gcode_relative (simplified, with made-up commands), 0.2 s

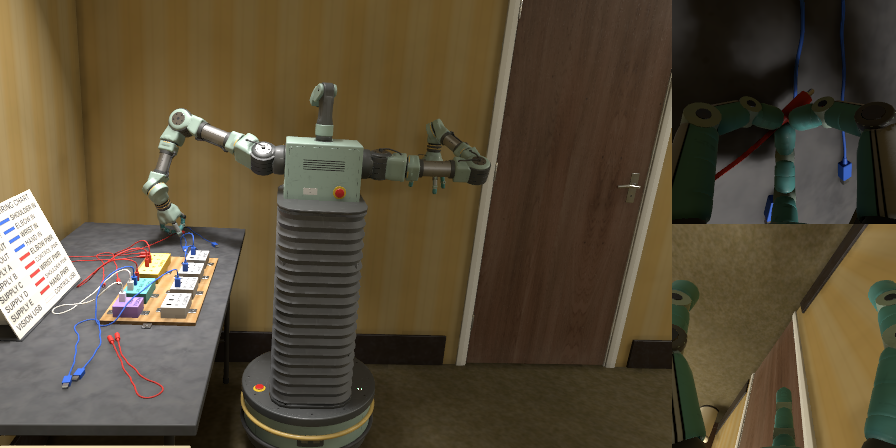R 232 -473 274, 0 0 -100, 100 0 0, 142, tips 0 -82 147, 71 41 147, -71 41 147. L 211 556 31, 43 -28 -86, 72 -47 51, 6, tips 0 13 131, 9 -4 133, -8 -4 133. Base. Camera -1948 150 719, 96 -11 -27, -9 -99 7

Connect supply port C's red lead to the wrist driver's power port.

T1 G91 G1 X-0.1 Y-0.4 Z-0.2
T2 G91 G1 X-0.5 Y0.4 Z13.1 A0.0 B0.0 C0.0 S0.0
